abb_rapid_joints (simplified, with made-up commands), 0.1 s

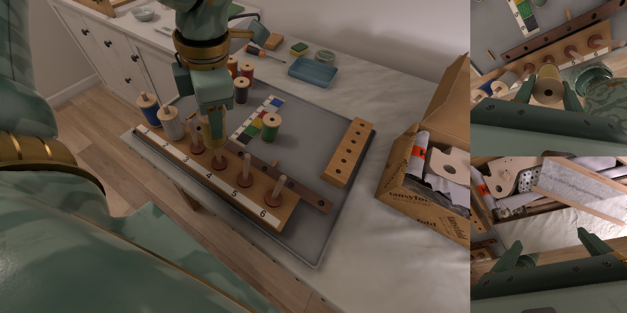R joints 152 -10 121 78 10 102 96, 537 -430 323, 0 0 -100, 0 -100 0, 110. L joints 136 59 -100 139 147 -109 78, 366 221 206, 0 2 -100, -59 -81 -1, 50. Torso joints 185. Base. Head 36 57. Camera 195 41 463, 44 32 -84, 59 -80 0
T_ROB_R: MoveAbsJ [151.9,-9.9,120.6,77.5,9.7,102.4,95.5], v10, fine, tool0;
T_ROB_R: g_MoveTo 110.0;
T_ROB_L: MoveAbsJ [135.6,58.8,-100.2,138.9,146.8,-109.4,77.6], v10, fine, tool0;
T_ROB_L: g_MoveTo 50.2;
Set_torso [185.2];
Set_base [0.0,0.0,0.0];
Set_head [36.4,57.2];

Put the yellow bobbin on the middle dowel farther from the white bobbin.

T_ROB_L: MoveAbsJ [135.2,58.8,-100.2,139.1,146.2,-109.2,77.6], v20, fine, tool0;
T_ROB_L: g_MoveTo 40.2;
